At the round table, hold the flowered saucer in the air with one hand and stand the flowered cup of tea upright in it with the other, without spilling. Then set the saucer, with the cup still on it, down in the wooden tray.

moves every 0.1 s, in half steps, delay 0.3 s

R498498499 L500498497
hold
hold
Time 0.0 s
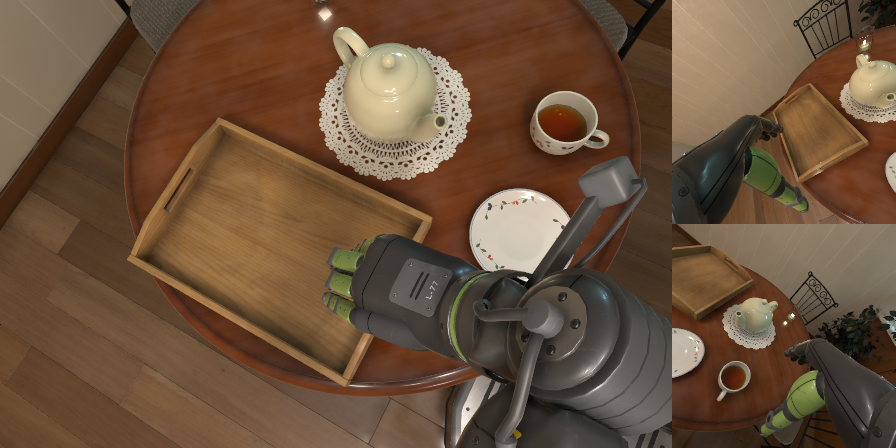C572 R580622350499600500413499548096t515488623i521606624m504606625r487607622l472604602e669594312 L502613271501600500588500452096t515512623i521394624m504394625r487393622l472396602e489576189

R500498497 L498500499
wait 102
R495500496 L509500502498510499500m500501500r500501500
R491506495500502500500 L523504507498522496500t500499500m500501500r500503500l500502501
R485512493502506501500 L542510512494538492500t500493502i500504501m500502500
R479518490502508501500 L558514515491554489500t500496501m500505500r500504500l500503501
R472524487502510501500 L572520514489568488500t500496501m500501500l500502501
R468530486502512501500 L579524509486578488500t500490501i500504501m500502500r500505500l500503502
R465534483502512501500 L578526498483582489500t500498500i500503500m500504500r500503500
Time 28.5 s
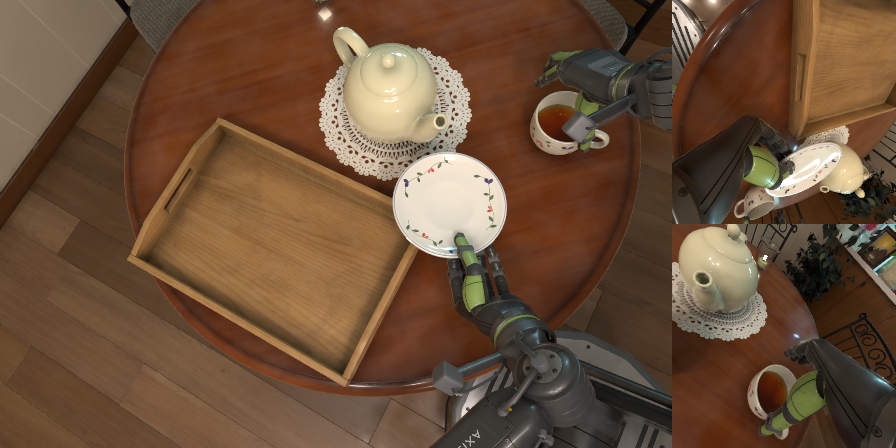C572 R561669344500600500464500593096t515488623i521606624m504606625r487607622l472604602e645609336 L520665293480508598515402511002t515465623i521448625m505449624r488452622l473450609e485637197

hold
hold
hold
hold
hold
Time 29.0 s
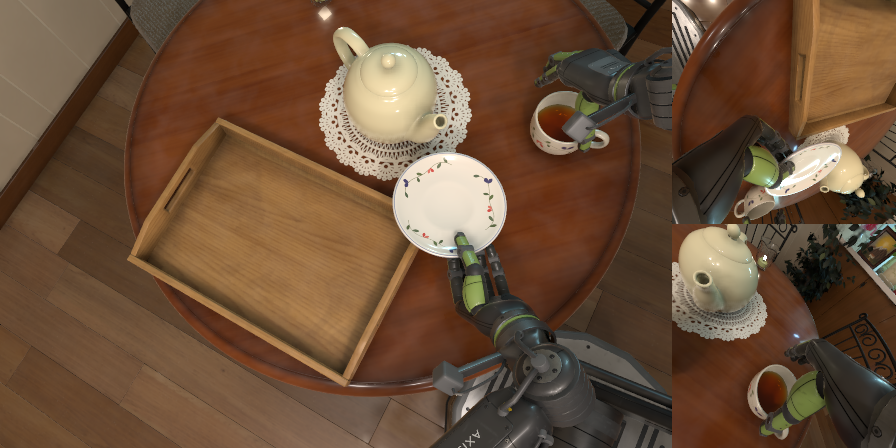C572 R561670344500600500464500593096t515488623i521606624m504606625r487607622l472604602e645609336 L520665293480508598515402511002t515465624i521448625m504449624r487453622l473450609e485637197

hold
hold
hold
hold
hold
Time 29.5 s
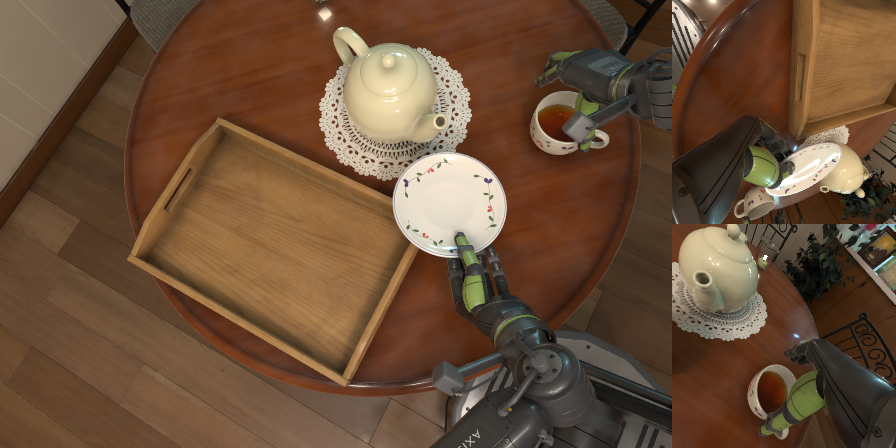C572 R561670344500600500464500593096t515488623i521606624m504606625r487607622l472604602e645609336 L520665293480508598515402511002t515465624i521448625m504449624r487453622l473450609e485637197

hold
hold
R505496497
R510496498
R511502499
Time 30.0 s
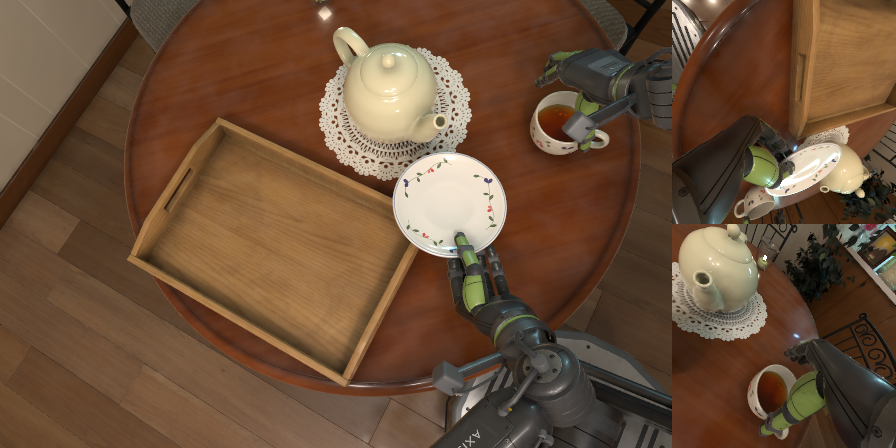C572 R561670344500600500464500593096t515488623i521606624m504606625r487607622l472604602e645609336 L520665293480508598515402511002t515465624i521448625m504449624r487453622l473450609e485637197

R510512498
R504520498
R501526498
R501528498
R501526498
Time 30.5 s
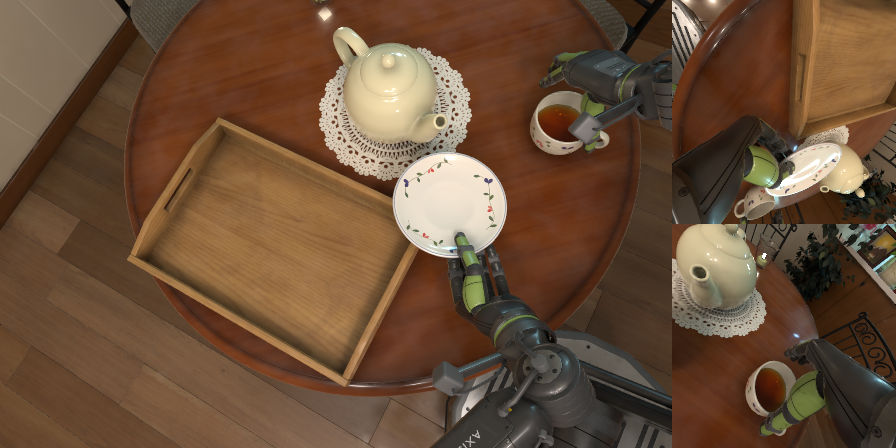C572 R563670344500600500464500593096t515488623i521606624m504606625r487607622l472604602e646606335 L520665293480508598515402511002t515465624i521448625m504449624r487453622l473450609e485637197

R498518499
R500512497
R500506497
hold
hold
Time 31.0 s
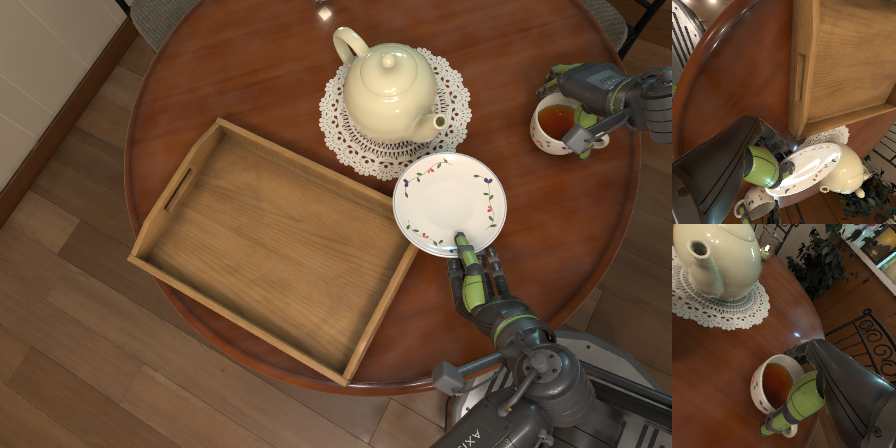C572 R563678344500600500464500593096t515488623i521606624m504606625r487607622l472604602e645609336 L520665293480508598515402511002t515465624i521448625m504449624r487453622l473450609e485637197

Rt500510501m500495500r500495500l500497502
hold
Rt500508501m500495500r500495500l500497502
Rt500506500m500495500r500495500l500496502
Rt500502500m500495500r500495500
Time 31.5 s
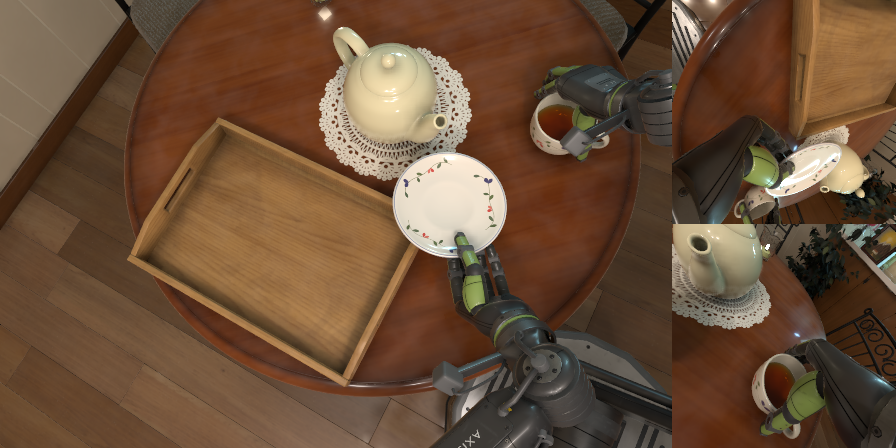C572 R563679344500600500464500593096t515490623i521606624m504605625r488605622l472604603e645609336 L520665293480508598515402511002t515465624i521448625m504449624r487453622l473450609e485637197

Rm500495500r500495500l500497501
Rm500495500r500495500
Rt500510501i500495502m500499500r499500500
Rt500519501i500491503m500497500r500502500
Rt500525500i500489503m500495500
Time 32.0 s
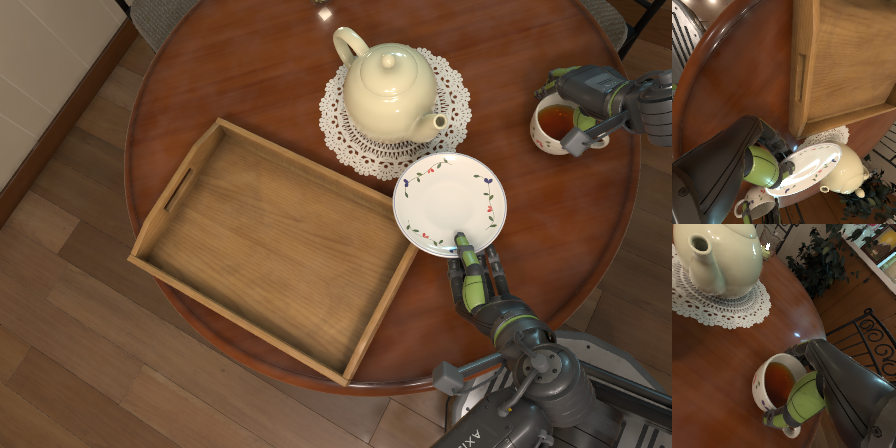C572 R563679344500600500464500593089t515499624i521607624m504598625r488597622l472598606e645609336 L520665293480508598515402511002t515465624i521448625m504449624r487453622l473450609e485637197

Ri500489503m500494500
Rm500493500
Rt501522500
hold
hold
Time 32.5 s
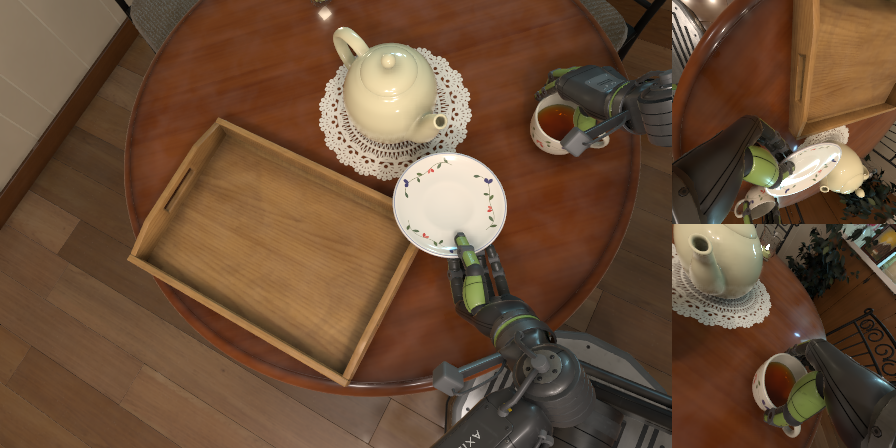C572 R563679344500600500464500593085t515501624i521605625m504598625r487597622l472597606e645609336 L520665293480508598515402511002t515465624i521448625m504449624r487453622l473450609e485637197

hold
hold
R501492498
R500482497
R491466492
